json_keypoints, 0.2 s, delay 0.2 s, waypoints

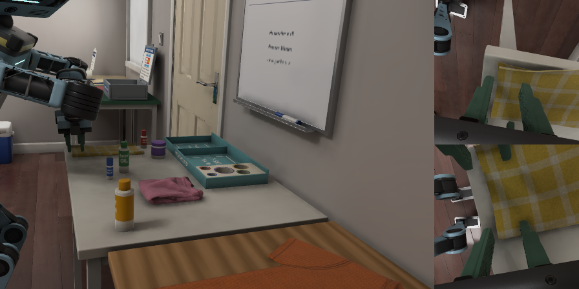R 336 -1 815, 1 24 -97, 99 11 4, 33. L 323 93 815, 9 -31 -95, 99 9 6, 33. Base. Camera 419 -1487 1248, 28 92 -26, 96 -27 7
{"right": {"points": [335.3, -29.9, 931.3, 310.0, -4.3, 813.8, 363.0, 1.4, 815.7]}, "left": {"points": [312.3, 130.0, 928.2, 349.6, 95.5, 816.2, 296.5, 90.4, 812.9]}, "base": [0.0, 0.0, 0.000]}

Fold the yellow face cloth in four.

{"right": {"points": [336.1, -29.7, 919.1, 311.1, -3.6, 801.6, 364.2, 1.4, 803.5]}, "left": {"points": [311.9, 130.9, 915.6, 349.2, 96.3, 803.7, 296.1, 91.4, 800.3]}, "base": [-0.2, 0.2, 0.000]}
